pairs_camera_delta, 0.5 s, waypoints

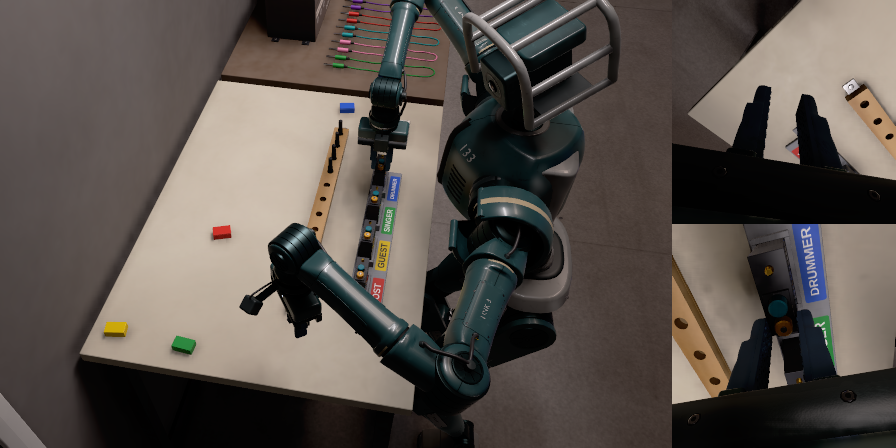R 108 -143 1504, 0 66 75, 99 13 -11, 22. L -68 175 1100, -2 66 75, -42 -69 59, 23. Base. Camera 1995, 1 -66 -75

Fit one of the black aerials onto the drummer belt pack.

R: position x=-3 y=-16 z=-9 rotation rx=+0.0 ry=-1.0 rz=-1.2 grip=+4
